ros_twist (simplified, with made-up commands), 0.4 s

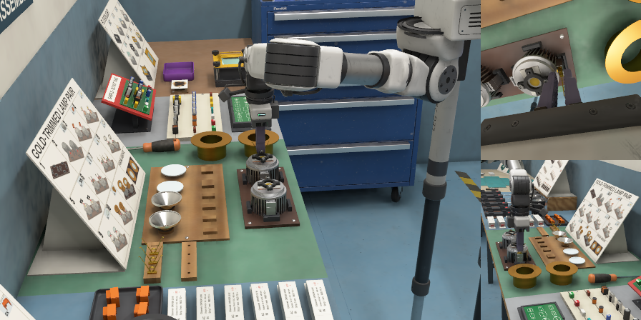R 563 -197 81, -1 -1 -100, -6 -100 1, 12. Base. Camera 766 1242 741, -10 -90 -43, -99 12 -2

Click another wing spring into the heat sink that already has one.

twist: {linear: {x: 0.011, y: 0.013, z: 0.093}, angular: {x: 0.00, y: 0.00, z: 0.00}}
gripper: {position: 0.012}
cmd_vel: {linear: {x: 0.000, y: 0.000}, angular: {z: 0.000}}
